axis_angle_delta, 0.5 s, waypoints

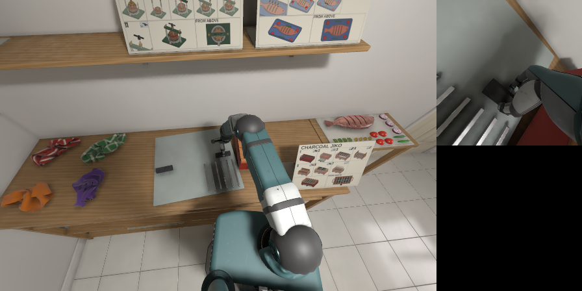R 590 220 36, -46 -14 -88, 83 27 -48, 17, tips 15 24 124, 16 69 125, 6 44 71. Base. Head 7 55. Camera 12 182 953, 57 7 -82, 12 -99 0

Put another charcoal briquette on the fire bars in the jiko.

position: 0.8 0.0 6.2; rotation: -0.15 0.03 0.99 5.4; gripper: 0.2; thumb: 0.1 1.4 -0.3; index: 0.2 -1.4 -0.3; middle: 0.0 0.0 -0.5
base: 0.0 0.0 0.0
